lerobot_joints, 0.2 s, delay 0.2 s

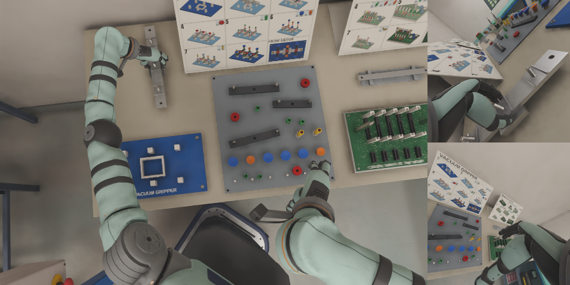R joints 140 43 -85 115 -110 98 -109, 341 35 398, 0 0 -100, 100 0 0, 81, tips 13 -10 103, 18 89 104, 3 90 105. L joints 37 60 -12 34 124 -93 -58, 482 569 28, 0 0 -100, -68 74 0, 28, tips 13 -18 104, 20 -59 106, 5 -59 105. Torso joints 299. Base. Camera 228 167 1042, 14 10 -99, 55 -84 0
{"right_j1.pos": 140.1, "right_j2.pos": 42.7, "right_j3.pos": -84.8, "right_j4.pos": 114.7, "right_j5.pos": -110.2, "right_j6.pos": 98.3, "right_j7.pos": -108.6, "right_grip.pos": 100, "right_thumb_x.pos": 12.6, "right_thumb_y.pos": -10.3, "right_thumb_z.pos": 103.3, "right_index_x.pos": 17.8, "right_index_y.pos": 89.0, "right_index_z.pos": 104.3, "right_middle_x.pos": 3.4, "right_middle_y.pos": 89.6, "right_middle_z.pos": 105.3, "left_j1.pos": 37.5, "left_j2.pos": 59.9, "left_j3.pos": -12.2, "left_j4.pos": 33.7, "left_j5.pos": 124.2, "left_j6.pos": -92.6, "left_j7.pos": -58.2, "left_grip.pos": 35, "left_thumb_x.pos": 12.8, "left_thumb_y.pos": -17.9, "left_thumb_z.pos": 104.5, "left_index_x.pos": 19.7, "left_index_y.pos": -58.6, "left_index_z.pos": 105.5, "left_middle_x.pos": 5.0, "left_middle_y.pos": -58.6, "left_middle_z.pos": 105.2, "t1.pos": 299.2, "forward.pos": 0.0, "left.pos": 0.0, "turn_left.pos": 0.0}

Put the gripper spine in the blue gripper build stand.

{"right_j1.pos": 140.2, "right_j2.pos": 42.9, "right_j3.pos": -84.7, "right_j4.pos": 115.1, "right_j5.pos": -110.1, "right_j6.pos": 98.4, "right_j7.pos": -108.4, "right_grip.pos": 100, "right_thumb_x.pos": 12.6, "right_thumb_y.pos": -10.3, "right_thumb_z.pos": 103.3, "right_index_x.pos": 17.8, "right_index_y.pos": 89.0, "right_index_z.pos": 104.3, "right_middle_x.pos": 3.4, "right_middle_y.pos": 89.6, "right_middle_z.pos": 105.3, "left_j1.pos": 19.9, "left_j2.pos": 69.2, "left_j3.pos": -6.3, "left_j4.pos": 62.8, "left_j5.pos": 130.6, "left_j6.pos": -91.1, "left_j7.pos": -46.4, "left_grip.pos": 16, "left_thumb_x.pos": 15.9, "left_thumb_y.pos": -47.4, "left_thumb_z.pos": 94.3, "left_index_x.pos": 18.0, "left_index_y.pos": -44.2, "left_index_z.pos": 101.4, "left_middle_x.pos": 4.4, "left_middle_y.pos": -45.3, "left_middle_z.pos": 100.1, "t1.pos": 299.4, "forward.pos": 0.0, "left.pos": 0.1, "turn_left.pos": 0.0}
